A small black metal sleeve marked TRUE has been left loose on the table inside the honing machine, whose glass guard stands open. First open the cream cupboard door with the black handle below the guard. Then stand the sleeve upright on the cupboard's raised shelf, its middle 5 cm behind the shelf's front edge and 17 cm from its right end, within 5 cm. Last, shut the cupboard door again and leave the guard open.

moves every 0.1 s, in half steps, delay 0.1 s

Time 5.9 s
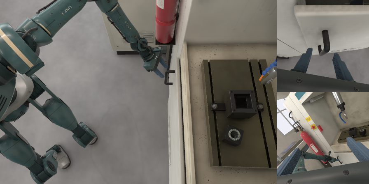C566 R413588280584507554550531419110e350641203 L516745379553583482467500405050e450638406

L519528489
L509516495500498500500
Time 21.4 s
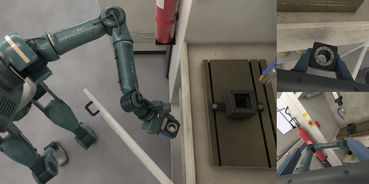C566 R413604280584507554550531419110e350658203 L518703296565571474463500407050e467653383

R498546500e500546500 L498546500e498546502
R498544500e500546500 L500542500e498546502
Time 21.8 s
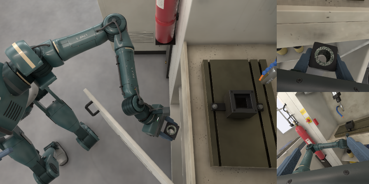C566 R413614280584507554550531419110e350667203 L518713296565571474463500407050e467662383

R500544500e500544500 L498540500e500542502
R498542500e500542500 L500538500e500542500
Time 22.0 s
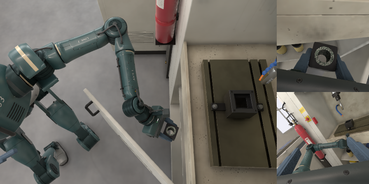C566 R413618280584507554550531419110e350672203 L518718297565571474463500407050e467667383

R500540500e500540500 L500534500e500540502
R498540500e500540500 L498534500e500540502
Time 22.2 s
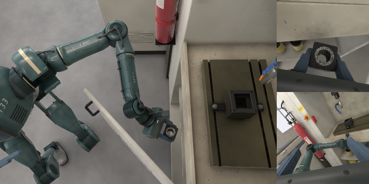C566 R413623280584507554550531419110e350676203 L518722296565571474463500407050e467671383

R498540500e500540500 L498536500e498540502
R498540500e500540500 L498536500e500540502
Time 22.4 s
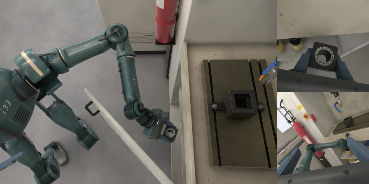C566 R413627280584507554550531419110e350681203 L518726296565571474463500407050e467676383

R500538500e500538500 L500534500e500540502
R500538500e500538500 L498536500e500538502
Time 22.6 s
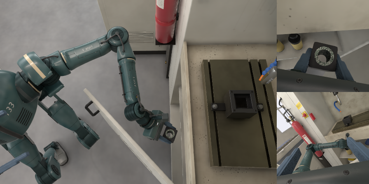C566 R413631280584507554550531419110e350685203 L518730296565571474463500407050e467680383

R500536500e500538500 L498534500e498538500
R498532500e502532500 L498530500e500534502
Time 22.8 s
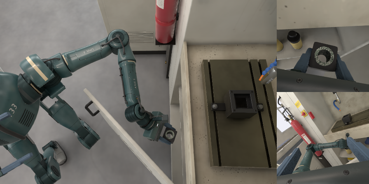C566 R413635280584507554550531419110e350689203 L518735296565571474463500407050e467684383

R498538500e500538500 L500534500e500536502
R498540500e500540500 L500536500e500540502
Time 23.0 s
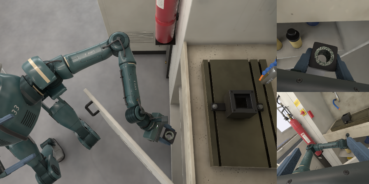C566 R413639280584507554550531419110e350692203 L518738296565571474463500407050e467687383

R500538500e500538500 L498534500e498538502
R498528500e502530502 L498524500e498536502
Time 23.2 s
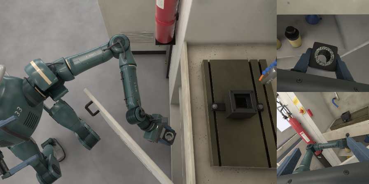C566 R413643280584507554550531419110e350697203 L518743296565571474463500407050e467692383

R498518500e504520501 L498514500e498528502
R498508500
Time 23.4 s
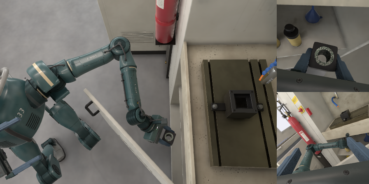C566 R413646280584507554550531419110e350699203 L518745296565571474463500407050e466695383

hold
hold
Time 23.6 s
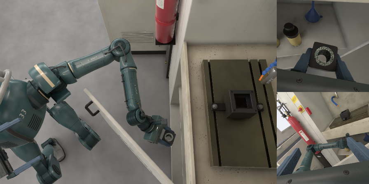C566 R413646280584507554550531419110e350699203 L518746296565571474463500407050e466695383

R500502500 L500500500
hold
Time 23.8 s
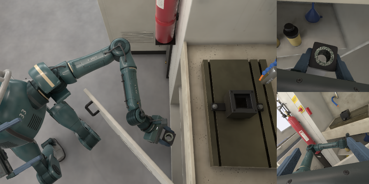C566 R413646280584507554550531419110e350699203 L518745296565571474463500407050e466695383

L500500500
L506518503
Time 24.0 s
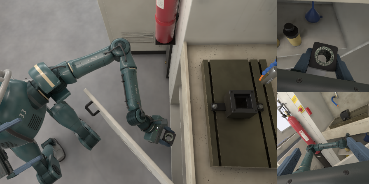C566 R413646280584507554550531419110e350699203 L518746296565571474463500407050e466695383

L515544508500502498500
L529574508
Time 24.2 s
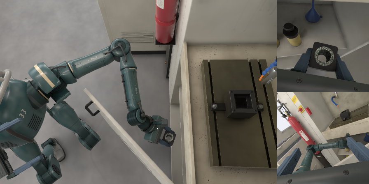C566 R413646280584507554550531419110e350699203 L519747296565571474463500407050e467696383

L541588502498500498500
L549596491498498498500
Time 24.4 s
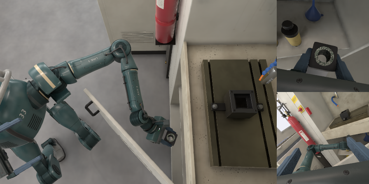C566 R413646280584507554550531419110e350699203 L523757297565571473462500408050e468698381

L556594482500496498500
L559590476
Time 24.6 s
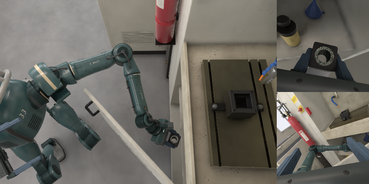C566 R413646280584507554550531419110e350699203 L529768296566571473463500407050e470702375

L563584477500496500500
L566578479500496500500e515536417
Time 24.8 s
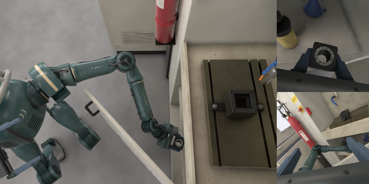C566 R413646280584507554550531419110e350699203 L533776294566571474464500407050e471704371

L564574479500496500500e510536412
L554562480e503536421
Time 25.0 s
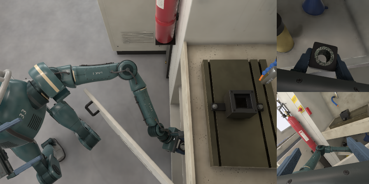C566 R413647280584507554550531419110e350699203 L542787291566571475465500406050e473709358

L542552486e497540436
L533542489500498500500
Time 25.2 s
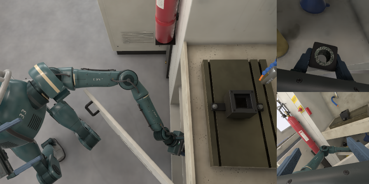C566 R413646280584507554550531419110e350699203 L547794289566571476466500406050e472714351

L525534492
L517526494
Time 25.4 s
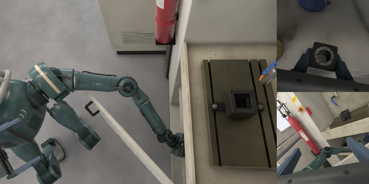C566 R413647280584507554550531419110e350699203 L551798288566571476466500406050e471717345

L514520498
L508510499
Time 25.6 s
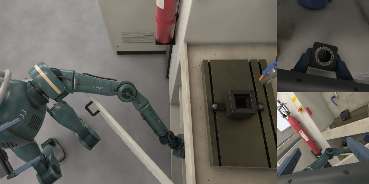C566 R413646280584507554550531419110e350699203 L552801288566571476466500406050e471718344

hold
hold
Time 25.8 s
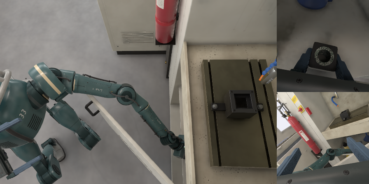C566 R413646280584507554550531419110e350699203 L553802288566571477466500406050e470720342

L500506500500500500516
hold
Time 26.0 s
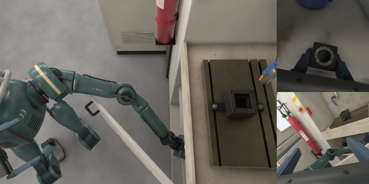C566 R413646280584507554550531419110e350699203 L553802288566571477466500406052e470720341

hold
hold
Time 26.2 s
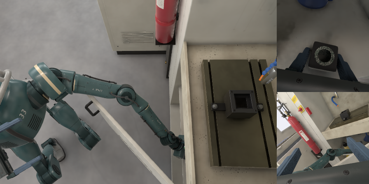C566 R413647280584507554550531419110e350699203 L553802288566571477466501406066e470720341

L498500500
L487488506
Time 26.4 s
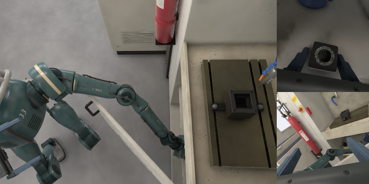C566 R413647280584507554550531419110e350699203 L553802288566571477466500406066e470720341

L473470510
L460450516500500502500
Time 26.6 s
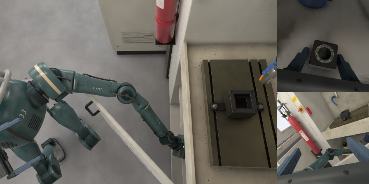C566 R413646280584507554550531419110e350699203 L550800289566571477466500406066e471717346

L448440517
L437426523501500504500
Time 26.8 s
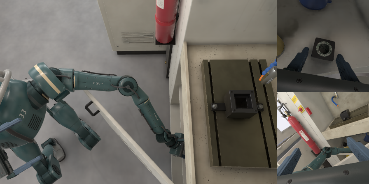C566 R413646280584507554550531419110e350699203 L546795290566572477466500406066e472715350

L431418526501500506500
L431410528503498508500
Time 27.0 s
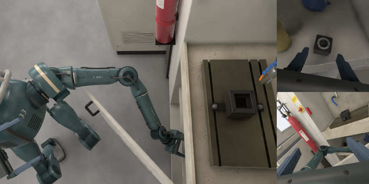C566 R413647280584507554550531419110e350699203 L539787292565572477466500406066e473709359

L435410527503498508500
L439408527
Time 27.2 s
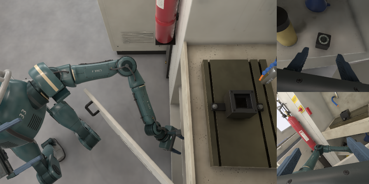C566 R413646280584507554550531419110e350699203 L531775296563574478467500405066e471702371

L445412528501498504500
L459428522500496502500
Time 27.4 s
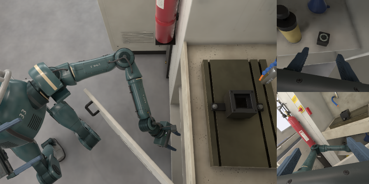C566 R413646280584507554550531419110e350699203 L526768298563575478467500405066e470701375

L472448514
L485474508
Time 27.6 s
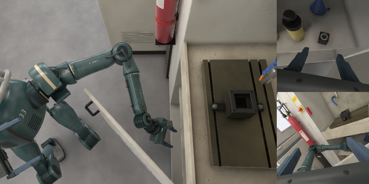C566 R413646280584507554550531419110e350699203 L522761300563575479469500405066e468698380

L494490503
hold
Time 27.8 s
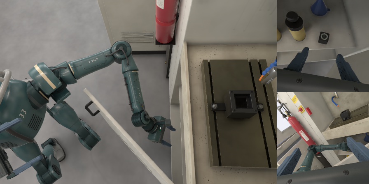C566 R413646280584507554550531419110e350699203 L521758301563575479469500405066e467698382

hold
L494474501500500502460
L486446500502498502460
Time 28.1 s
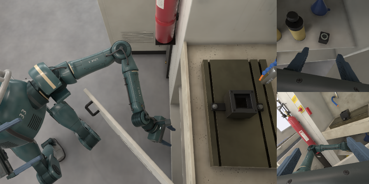C566 R413646280584507554550531419110e350699203 L521758301562575480469500405065e467697383

L471420498502498502460e495478507
L460410491501498504460e496474503
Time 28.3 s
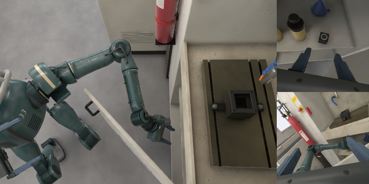C566 R413646280584507554550531419110e350699203 L519753301562576480470500405051e467697383

L447406483501496504460
L434416475500494502467
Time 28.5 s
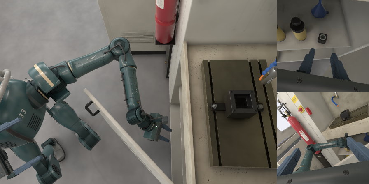C566 R413647280584507554550531419110e350700203 L514741300561577481471500404028e466693383

L425424466500494500500
L420434461500494500500
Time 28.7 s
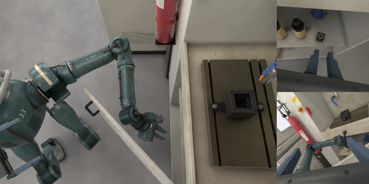C566 R413646280584507554550531419110e350699203 L507732297562577482473500404010e468691380

L416444451
L412456448500496500500
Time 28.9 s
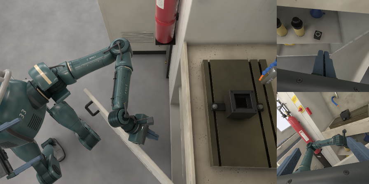C566 R413646280584507554550531419110e350699203 L498725292562577484475500403000e470688374

L408474448500494500500e515462417
L406496451500492500500
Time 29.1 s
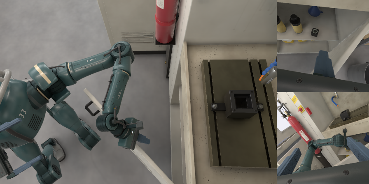C566 R413646280584507554550531419110e350699203 L489721287563576484476500403000e471684366

L412530460500490500500
L424560476500488500500
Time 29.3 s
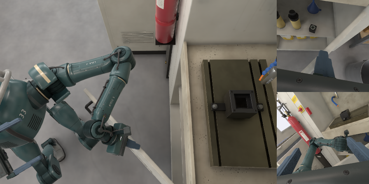C566 R413646280584507554550531419110e350699203 L482721283563576486478500402000e472682361

L458572506500488498500
L494566531500490498500
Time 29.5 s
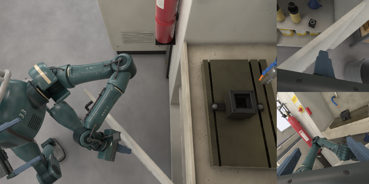C566 R413646280584507554550531419110e350699203 L473727280564576489483500402000e473683353

L521544550500494500500
L532518554500496500500
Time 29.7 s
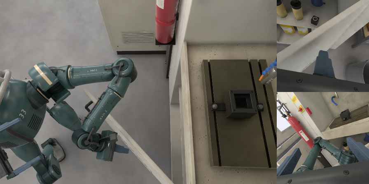C566 R413646280584507554550531419110e350699203 L472734283565575491486500401000e473686353

L535504560
L538502571502496500500
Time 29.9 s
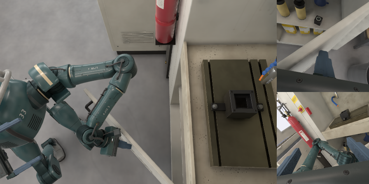C566 R413646280584507554550531419110e350699203 L475736288565575491487499401000e473688360

L540500569500496500500
L543498565
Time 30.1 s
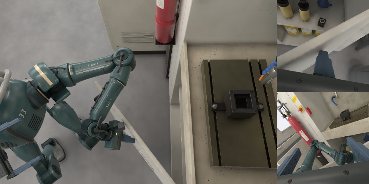C566 R413646280584507554550531419110e350699203 L480736297565575492488500401000e470690374

L550498566502496500500
L556500567
